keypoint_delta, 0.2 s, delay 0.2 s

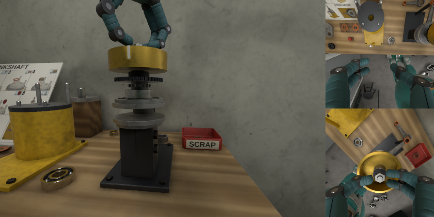R -43 -69 267, 0 100 1, 69 0 73, 25, tips 0 -22 129, 12 20 131, -12 21 130. L -277 -142 206, 0 100 0, 99 1 -14, 46, tips 0 32 145, 12 -31 146, -12 -31 146. Base. Head -5 8. Camera 170, 0 14 99, 100 0 0

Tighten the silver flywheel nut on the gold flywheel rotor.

R501500502507500508493501493t500505500i500495500m500495500 L500500500505500499496500500t500500500i500499500m500500500
